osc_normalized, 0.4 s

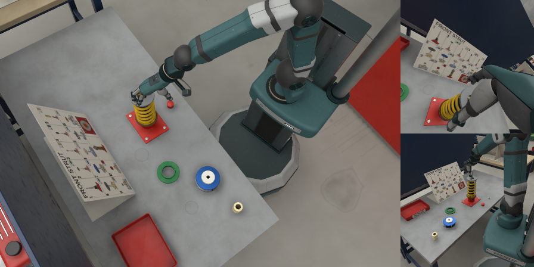R 454 -309 301, 0 1 -100, 76 -65 0, 96, tips 15 -13 123, 21 101 126, 4 106 126. Base. Camera 825 138 1372, -33 -21 -92, -64 77 6

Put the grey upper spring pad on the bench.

[-0.024, -0.325, 0.115, 0.002, -0.003, -0.122, -1.00, 0.000, 0.000, 0.000, 0.000, 0.000, 0.000, 0.000, 0.000, 0.000, 0.000, 0.000, 0.000]
